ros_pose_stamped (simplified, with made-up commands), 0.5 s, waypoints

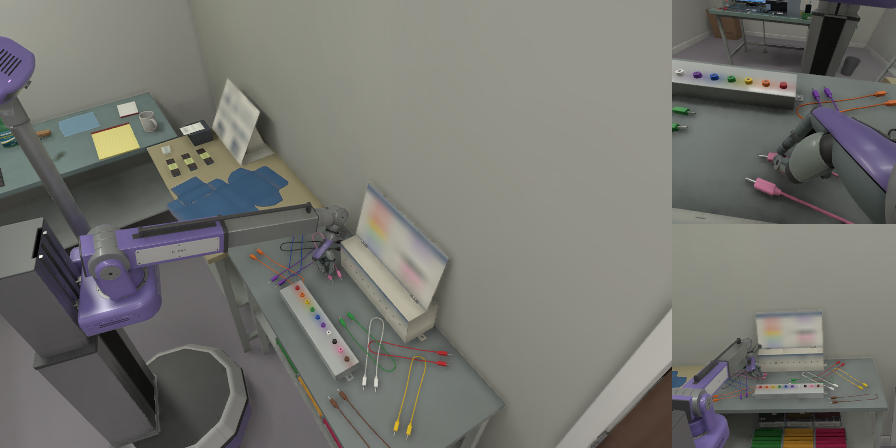R 737 -24 22, 14 -50 -85, -99 0 -16, 0, tips 15 42 122, 17 57 121, 6 35 80, -8 31 75, -18 32 66. Base. Camera 440 -1114 1392, 21 68 -70, 95 -32 -3
pose: {position: {x: 0.7370, y: -0.0240, z: 0.0223}, orientation: {x: 0.666, y: -0.694, z: 0.239, w: 0.128}}
gripper: {position: 0.0000}
thumb: {thumb_x: 0.0154, thumb_y: 0.0416, thumb_z: 0.1216}
index: {index_x: 0.0169, index_y: 0.0571, index_z: 0.1213}
middle: {middle_x: 0.0060, middle_y: 0.0355, middle_z: 0.0800}
ring: {ring_x: -0.0083, ring_y: 0.0307, ring_z: 0.0746}
little: {little_x: -0.0178, little_y: 0.0317, little_z: 0.0660}
base: {forward: 0.0000, left: 0.0000, turn_left: 0.000}

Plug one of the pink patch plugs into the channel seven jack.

pose: {position: {x: 0.7375, y: -0.0235, z: 0.0192}, orientation: {x: 0.667, y: -0.694, z: 0.237, w: 0.131}}
gripper: {position: 0.0088}
thumb: {thumb_x: 0.0150, thumb_y: 0.0276, thumb_z: 0.1218}
index: {index_x: 0.0150, index_y: 0.0673, index_z: 0.1228}
middle: {middle_x: 0.0060, middle_y: 0.0365, middle_z: 0.0868}
ring: {ring_x: -0.0083, ring_y: 0.0314, ring_z: 0.0770}
little: {little_x: -0.0179, little_y: 0.0321, little_z: 0.0709}
base: {forward: 0.0003, left: 0.0001, turn_left: 0.000}
